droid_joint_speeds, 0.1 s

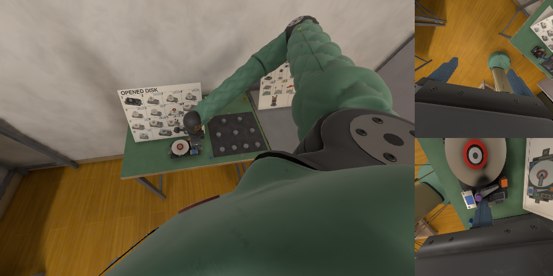R joints 84 49 -125 129 -122 63 22, 490 -193 58, 0 0 -100, 92 -39 0, 0. L joints 160 78 -133 118 113 -106 38, 548 499 642, 0 0 -100, 0 -100 0, 110. Torso joints 871. Base. Head -32 58. Camera 120 -33 770, 45 -28 -85, -52 -85 1

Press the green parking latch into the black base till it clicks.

[0.00, 0.00, 0.00, 0.00, 0.00, 0.00, 0.00, 1.00, 0.00, 0.00, 0.00, 0.00, 0.00, 0.00, 0.00, 0.00, 0.000, 0.000, 0.000, 0.00, 0.00, 0.00]
